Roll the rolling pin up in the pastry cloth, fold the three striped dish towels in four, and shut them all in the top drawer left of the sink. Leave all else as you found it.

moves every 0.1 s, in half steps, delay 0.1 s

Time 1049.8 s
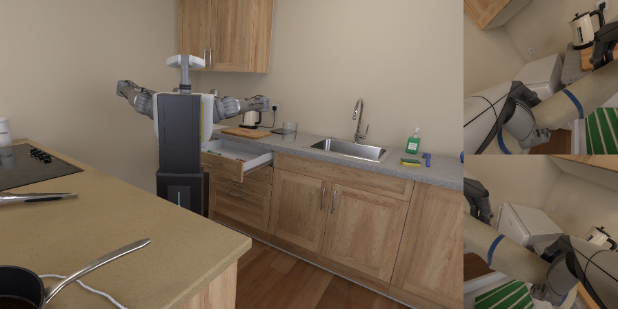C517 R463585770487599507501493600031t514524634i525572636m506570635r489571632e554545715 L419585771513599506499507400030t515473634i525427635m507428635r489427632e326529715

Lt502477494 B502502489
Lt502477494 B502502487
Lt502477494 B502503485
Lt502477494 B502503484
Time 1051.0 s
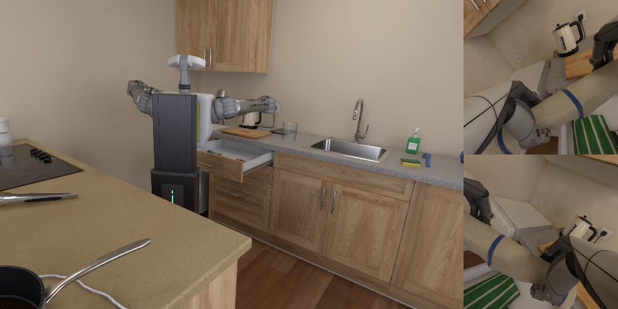C517 R480585769488599509514493599031t514524634i525572636m506570635r489571632e563545701 L437585776514599505485507401030t515473634i525427635m507428635r489427632e337529732

Lt502477494 B501502489
Lt502478494 B501502491
Lt502478494 B501501493
Lt502477494 B501501495
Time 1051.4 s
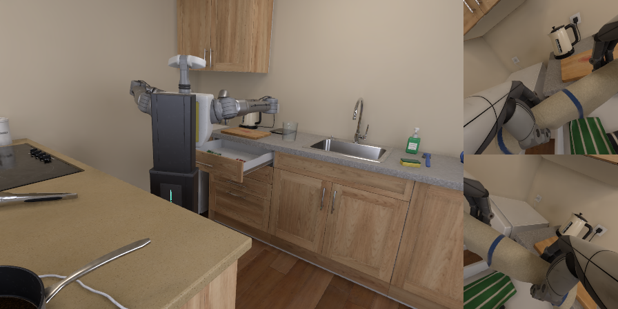C517 R484585768488599509517493598031t514524634i525572636m506570635r489571632e566545698 L441585776514599504482507402030t515473634i525427635m507428635r489427632e340529736

Lt502477494
Lt502477494 B500500498
Lt502477494 B500500498
Lt502477494 B501501496
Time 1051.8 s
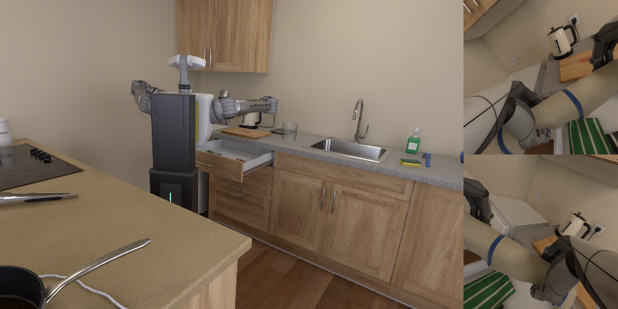C517 R485585768489599509518493598031t514524634i525572636m506570635r489571632e566545697 L442585776514599504481507402030t515473634i525427635m507428635r489427632e341529737

Lt502477494 B501501493
Lt502477494 B501501490
Lt502478494 B501502489
Lt502478494 B502503488
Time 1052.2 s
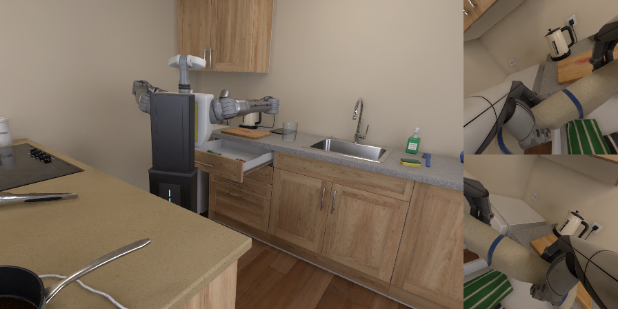C517 R488585767489599509520493598031t514524634i525572636m506570635r489571632e567545694 L445585777514599504479507402030t515473634i525427635m507428635r489427632e343529739

Lt502478494 B502503486
Lt502477494 B502503484
Lt502477494 B502503483
Lt502477494 B503503483
